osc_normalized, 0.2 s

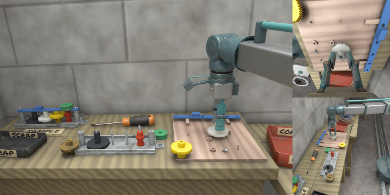R 772 280 46, 0 0 -100, 100 0 0, 33. Base. Camera 104 440 381, 93 8 -35, 7 -100 -5

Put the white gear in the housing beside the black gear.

[0.000, 0.000, 0.000, 0.003, 0.002, 0.002, 0.31, 0.000, 0.000, 0.000]
